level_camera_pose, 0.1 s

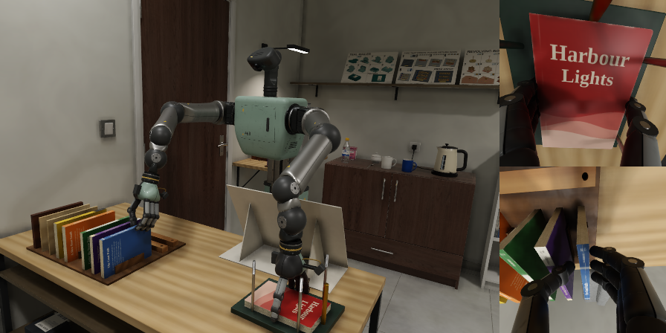R -363 455 1133, -19 93 -32, 87 0 -50, 22, tips 0 -21 145, 23 19 147, 0 19 146, -23 19 147. L 124 556 863, 1 100 -5, -54 -3 -84, 125, tips 0 74 145, 23 -68 147, 0 -68 147, -23 -69 146. Base. Camera 592, 1 21 98, 100 -4 0
R409614533481593468587500450022t500500500i500500500m500500500r500500500 L531639466501600495446497416125t500500500i500500500m500500500r500500500 B500500500

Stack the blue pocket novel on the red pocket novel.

R409615533481593468587501450015t500505500i500494500m500495500r500494500 L531640466501600495446497416111t500492503i500504501m500504501r500505501
